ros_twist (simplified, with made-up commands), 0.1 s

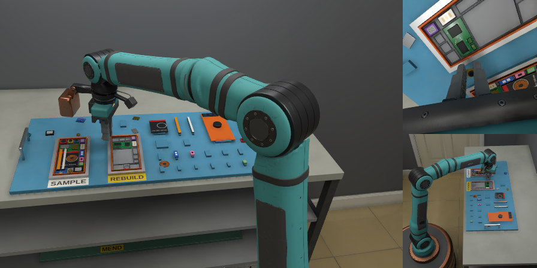R 587 427 54, 0 0 -100, -97 24 0, 13. Camera -384 334 710, 82 -17 -55, -15 -99 8

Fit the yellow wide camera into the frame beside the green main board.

twist: {linear: {x: 0.019, y: -0.044, z: -0.004}, angular: {x: 0.00, y: 0.00, z: -1.27}}
gripper: {position: 0.011}
